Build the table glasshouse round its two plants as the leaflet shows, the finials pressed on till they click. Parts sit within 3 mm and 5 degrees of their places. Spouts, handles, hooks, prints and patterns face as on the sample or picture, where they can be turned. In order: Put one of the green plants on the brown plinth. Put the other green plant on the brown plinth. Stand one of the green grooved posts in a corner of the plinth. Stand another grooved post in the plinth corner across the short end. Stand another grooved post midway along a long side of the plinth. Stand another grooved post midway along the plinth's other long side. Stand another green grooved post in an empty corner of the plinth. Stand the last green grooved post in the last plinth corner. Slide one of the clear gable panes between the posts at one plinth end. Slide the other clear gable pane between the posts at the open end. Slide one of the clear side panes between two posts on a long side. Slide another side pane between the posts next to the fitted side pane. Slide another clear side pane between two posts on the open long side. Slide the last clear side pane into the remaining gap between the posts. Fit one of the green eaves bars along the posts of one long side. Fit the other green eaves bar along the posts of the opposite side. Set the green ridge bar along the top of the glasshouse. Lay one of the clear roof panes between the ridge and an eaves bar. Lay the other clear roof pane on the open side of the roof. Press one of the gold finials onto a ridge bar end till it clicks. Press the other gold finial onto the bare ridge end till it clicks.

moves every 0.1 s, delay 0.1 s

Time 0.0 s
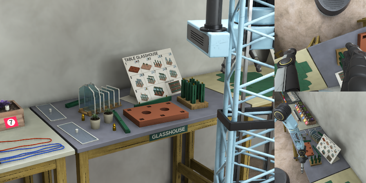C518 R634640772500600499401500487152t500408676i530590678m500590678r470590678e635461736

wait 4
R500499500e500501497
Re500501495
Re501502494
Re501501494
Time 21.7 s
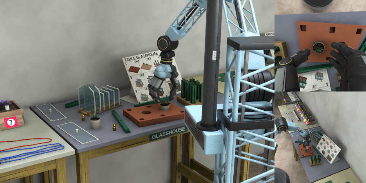C518 R533672762495600498410495456066t500455676i530543678m500544678r470543678e599521712

R453493479500501499500
R452499478
R451500477
R451499476
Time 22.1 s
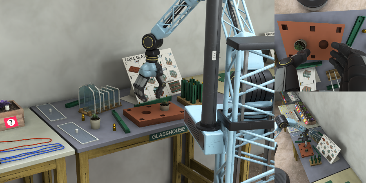C518 R514669753497600498410496457066t500455676i530543678m500544678r470543678e589520709

R452500476500501500500
R452501477
R452500477
R452499477
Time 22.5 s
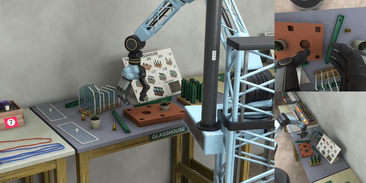C518 R493669743497600499409497458066t500455676i530543678m500544678r470543678e576523708

R452500477
R452500478500501500500
R452500477
R453500477
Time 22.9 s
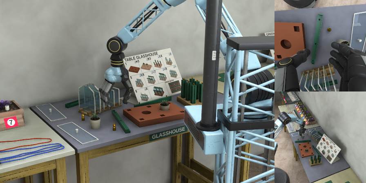C518 R473669733498600499409497459066t500455676i530543678m500544678r470543678e562527706

R455500478
R460501481
R468503485500501501500
R478505490
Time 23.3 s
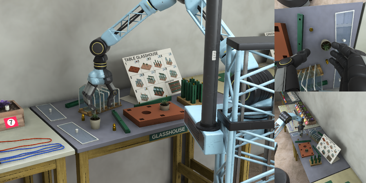C518 R454669724498600499409498459066t500455676i530543678m500544678r470543678e549533704

R488506495
R495506497
R499503500500500500500
hold
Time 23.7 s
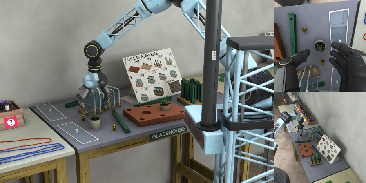C518 R449672721498600499408497460066t500455676i530543678m500544678r470543678e544537703

hold
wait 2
R501505500
R501511500
R500517500
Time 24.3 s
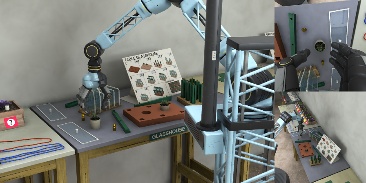C518 R450672721498600499408497460066t500455676i530543678m500544678r470543678e544537703

R500520499
R500521499
R500519500
R501515500
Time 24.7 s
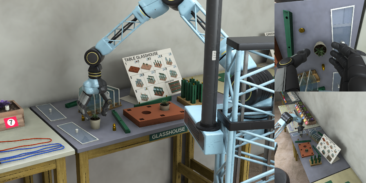C518 R449680721498600498408497460066t500455676i530543678m500544678r470543678e541541705

R501511500
R501505500
hold
hold
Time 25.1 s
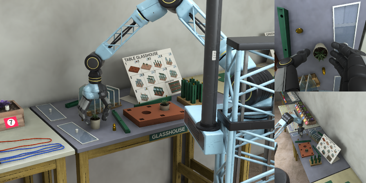C518 R450685721498600499408497460066t500455676i530543678m500544678r470543678e539543706

hold
Rt500502500i500499500m500498500r500499500
Rt500505500i500495500m500495500r500495500
Rt500509500i500492500m500492500r500492500
Rt500511500i500489500m500489500r500489500
Rt500505500i500495500m500495500r500495500
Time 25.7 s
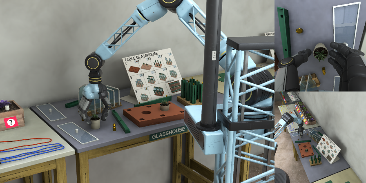C518 R450685721498600499408497460055t500460676i530538678m500538678r470538678e539543706

Rt500505500i500495500m500495500r500495500
Rt500502499i500501500m500499500r500501500
Rt500506498i500499499m500497499r500499499
Rt500509497i500497499m500495498r500497499
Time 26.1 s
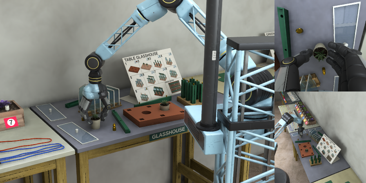C518 R450685721498600499408497460047t500464676i530533678m500535678r470533678e539543706

Rt500509498
R500499500i500497500m500492499r500497500
R500494500i500498500r500498500
R502489501i500498500m500490498r500498500
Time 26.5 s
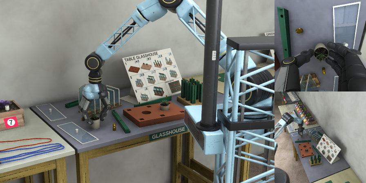C518 R450685721498600499408497460045t500468675i530530677m500537678r470530677e539543706

R513485506t500507499i500498500m500489498r500498500
R525484512
R536484518m500489498
R544487521500499500500
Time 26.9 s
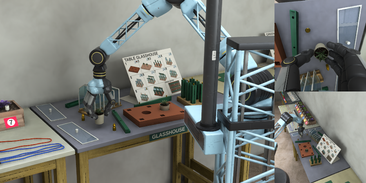C518 R457679725497600499408497460045t500468675i530528677m500536678r470528677e545538706

R548490523m500491498
R548491523t500505499m500491499
R548491523500499499500t500504499i500501500r500501500
R548492523
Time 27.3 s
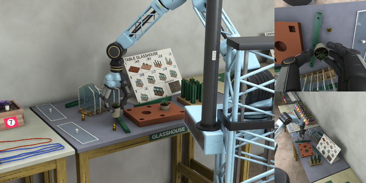C518 R477675735497600499409497459045t500468676i530528677m500537679r470528677e559530708

R548493523t500503499m500492498e535489506
R548493523499499500500e535490506
R547495523m500491498e532491503
R544497521t500506499m500490498e528493502
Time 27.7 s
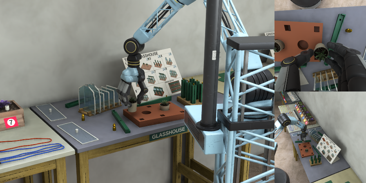C518 R497672745497600498410497457045t500467676i530529677m500536678r470529677e574525710

R536503517t500508498i500498500m500490498r500498500
R527507514t500509498m500489498
R516509508
R507508503t500507498m500491498
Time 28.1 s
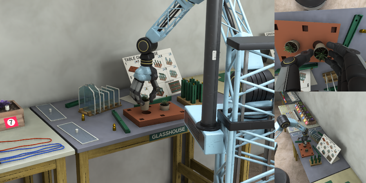C518 R511673752497600498410496457045t500468676i530527677m500536679r470527677e584523711

R502505501t500505499i500501500m500492498r500501500
Rt500503500i500502501m500493499r500502501
Rt500502500i500503501r500503501
Rm500493499
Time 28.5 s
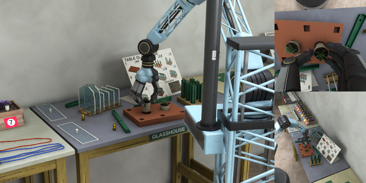C518 R512675752497600498410497457046t500467676i530528677m500536679r470528677e584524713

Rt500502499i500502500m500494499r500502500
Rm500495499
hold
Rt500504499m500493498
R501500500500499500500t500507498i500498499m500491498r500498499
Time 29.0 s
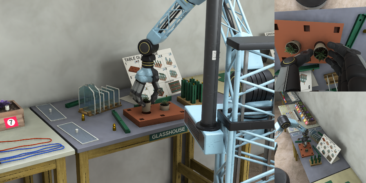C518 R512675752497600498410497457046t500466676i530530678m500535679r470530678e584524712

R501502500t500510498i500496499m500490498r500496499
R502504500500500501500
R501505500
R501505500t500507498i500500501m500491498r500500501
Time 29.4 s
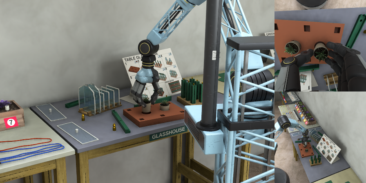C518 R512676752497600498410496457045t500468676i530527677m500536679r470527677e584524713

R500506500t500505499i500502500m500492498r500502500
R500508500t500503500i500502501m500493499r500502501
R500509500t500502500i500502501r500502501
R500510500t500502500i500502501m500494499r500502501
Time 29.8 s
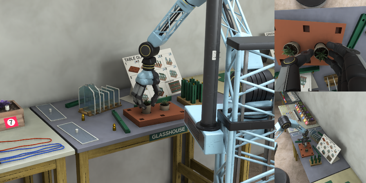C518 R512679752497600498410496457045t500468676i530528677m500536679r470528677e583526714

R500509500t500502499i500502500
R500508500t500502499r500501500
Rm500495499
hold
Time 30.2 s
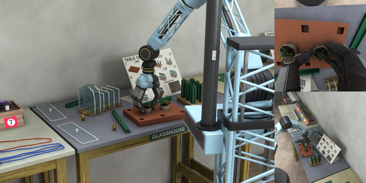C518 R512683752497600498410496457046t500466676i530530678m500536679r470530678e582528716

R501500500t500505499i500499500m500493499r500499500
Rt500508498i500497499m500491498r500498499
hold
hold
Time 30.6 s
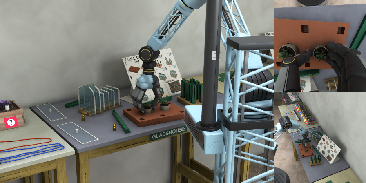C518 R512683752497600498410496457045t500467676i530530678m500535678r470530678e582528716

Rt500503499i500500501m500496499
Rt500499500i500501501m500499500r500501501
Ri500502500m500501500
Rt500499500i500502500r500502501
Rt500499500i500503500m500501500r500502500
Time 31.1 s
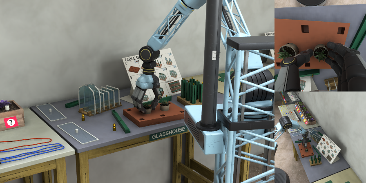C518 R512683752497600498410496457048t500466676i530529678m500536679r470530678e582528716

Rt500498500m500501500r500503500
Rt500494500i500506500m500505500r500506500
Rt500491500i500509500m500507500r500510500
Rt500493500i500509500
Rm500502500
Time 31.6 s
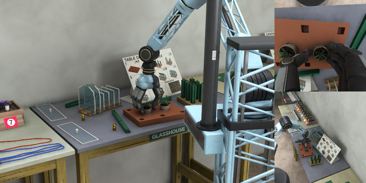C518 R512683752497600498410496457056t500461676i530536678m500541679r470536678e582528716

Rm500499500
hold
R500498500
R500494500
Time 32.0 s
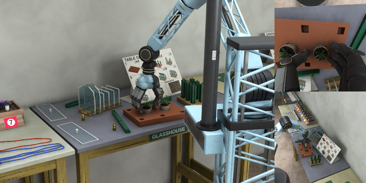C518 R512683752497600498410496457062t500457676i530541678m500542679r470541678e582528716

R500486500
R500478499
R500474499
R500474500
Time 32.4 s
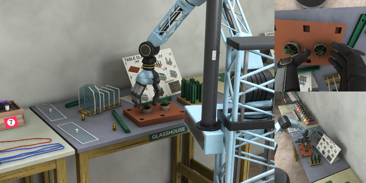C518 R512676752496600498410496457062t500457676i530541678m500542679r470541678e584525714

R500480501
R500487500
R500493500
R500497500
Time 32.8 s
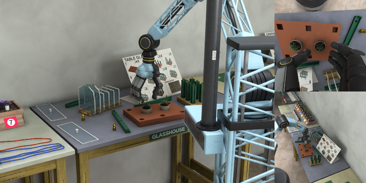C518 R512669752496600498410496457062t500457676i530541678m500542679r470541678e587521709

hold
hold
Rt500497501i500505501m500502500r500505501
Rt500485504i500522503m500514503r500520502
Rt500467504i500547500m500531503r500551497
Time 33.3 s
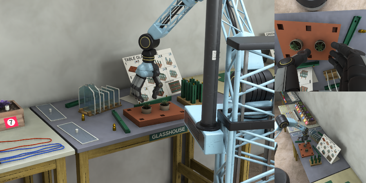C518 R512668752497600498410496457064t500456676i530544678m500543679r470544679e587521709

Rt500457500i500566486m500541500r500568484
Rt500467498i500559477m500534497r500553483
Ri500530484m500520496r500528486
Rt500490497i500515488r500513491
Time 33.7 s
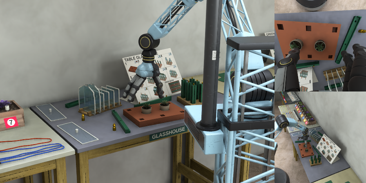C518 R512669752497600498410496457148t500415679i530614665m500586680r470612667e587521709

Ri500508494r500510492
Rt500496498
R501499500t500501499m500497500r500505496
R503498501t500506499m500493500
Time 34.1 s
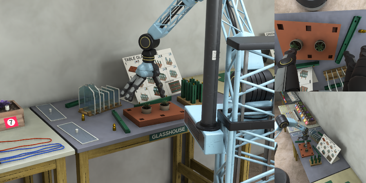C518 R512669752497600498410496457152t500408676i530625657m500590678r470623658e587521709

R504498502t500509500m500490500
R505497503t500510499m500490499
R507497504t500510499m500490499
R510496505t500508499m500490499
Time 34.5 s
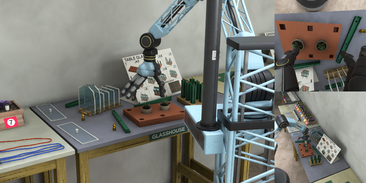C518 R514667753497600498410496457135t500419676i530625657m500578678r470625657e588520709

R512495507t500507500m500490500
R513495508t500506500m500490500
R515495509t500507500m500489500
R517495509500501500500t500507500m500489500
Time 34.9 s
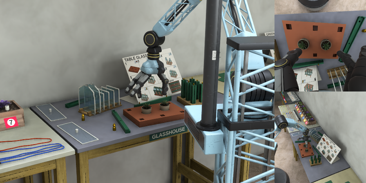C518 R519666756496600498410496457114t500428676i530625657m500565678r470625657e591519708

R518494510t500508500m500489500
R519494511t500508500m500488500
R520494512t500509500m500488500
R521494512t500509500m500488500
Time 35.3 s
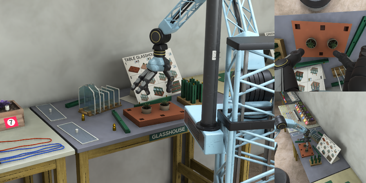C518 R527663761496600498410496457092t500436676i530625657m500551678r470625657e596518707

R521494512500501500500t500509500m500489500
R521494511t500509500m500489500
R521494511t500509500m500488500
R521494512t500509500m500488500
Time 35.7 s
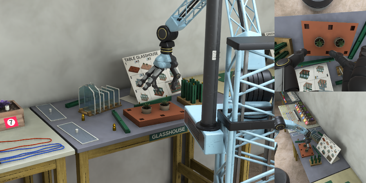C518 R536661766496600498409496458069t500446676i530625657m500538678r470625657e602517707

R521494512500501499500t500510500m500489500
R521494512t500511500m500495500
R521494511t500512500m500497500
R521495512t500512499
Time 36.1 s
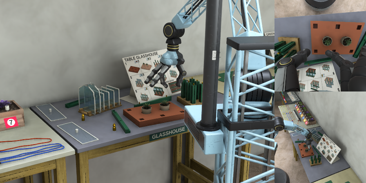C518 R545658771497600498409496459047t500457676i530625657m500527678r470625657e606516706

R521495512501501500500t500512499
R521494512t500501500m500497500
R521494511t500503499i500497502m500492498r500497503
R521494512t500502500i500500499m500500501r500500501
